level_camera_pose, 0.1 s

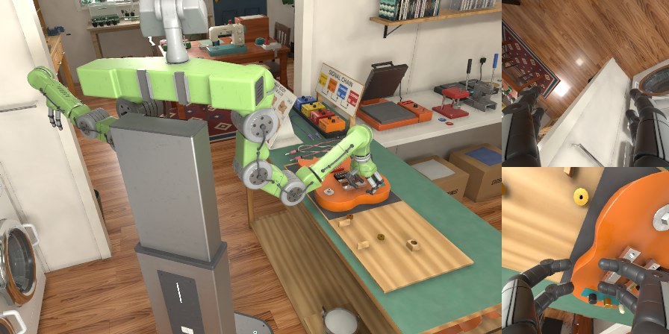R 400 864 1213, 21 97 13, -67 5 74, 34, tips 19 -25 130, 18 25 130, -18 25 130, -18 -24 130. L -859 660 1594, -6 84 54, -47 45 -76, 126, tips 18 74 147, 18 -74 147, -18 -74 147, -18 74 147. Base. Camera 966, -3 52 85, 100 5 0
R600716553521597513433505574034t500500500i500500500m500500500r500500500 L285665649494584554453545424126t500500500i500500500m500500500r500500500 B500500500

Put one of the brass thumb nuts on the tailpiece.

R601716545525596513416514552034r500501500
